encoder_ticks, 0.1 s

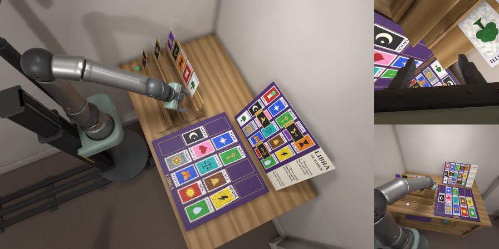R joints -14 -3 -36 124 17 23 7, 492 -156 984, 59 -9 -81, 57 76 33, 72. Torso joints 391. Camera 301 -595 1860, 16 35 -92, 91 -41 0
1887,2018,1637,3461,2238,2314,2123,72,391

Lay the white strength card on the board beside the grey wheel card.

1869,2016,1649,3451,2224,2317,2057,72,391
